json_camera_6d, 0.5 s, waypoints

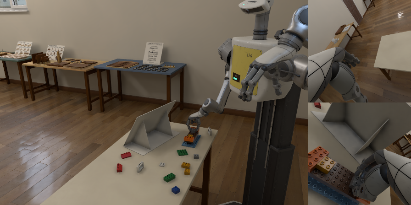R 288 196 1900, 1 94 35, -91 -13 38, 26, tips 15 29 134, 26 70 135, 8 71 135, -11 47 60. L 322 -29 787, 2 94 35, 95 -12 29, 104, tips 9 10 133, 25 -112 135, 6 -113 135, -11 -113 131. Base. Camera 917, -2 -94 -34
{"right": {"position": [0.288, 0.196, 1.900], "rotation": [-0.406, 0.324, -0.855, -0.914, -0.132, 0.384], "gripper": 0.026, "thumb": [0.015, 0.029, 0.134], "index": [0.026, 0.070, 0.135], "middle": [0.008, 0.071, 0.135], "ring": [-0.011, 0.047, 0.060]}, "left": {"position": [0.322, -0.029, 0.787], "rotation": [-0.318, -0.324, 0.891, 0.948, -0.124, 0.293], "gripper": 0.104, "thumb": [0.009, 0.010, 0.133], "index": [0.025, -0.112, 0.135], "middle": [0.006, -0.113, 0.135], "ring": [-0.011, -0.113, 0.131]}, "base": [0.000, 0.000, 0.000]}

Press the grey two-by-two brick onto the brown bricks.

{"right": {"position": [0.288, 0.206, 1.904], "rotation": [-0.406, 0.324, -0.855, -0.914, -0.131, 0.384], "gripper": 0.010, "thumb": [0.017, 0.056, 0.125], "index": [0.023, 0.057, 0.131], "middle": [0.006, 0.059, 0.131], "ring": [-0.011, 0.046, 0.061]}, "left": {"position": [0.323, -0.029, 0.786], "rotation": [-0.318, -0.324, 0.891, 0.948, -0.124, 0.293], "gripper": 0.104, "thumb": [0.009, 0.010, 0.133], "index": [0.025, -0.112, 0.135], "middle": [0.006, -0.113, 0.135], "ring": [-0.011, -0.113, 0.131]}, "base": [0.000, 0.000, 0.000]}
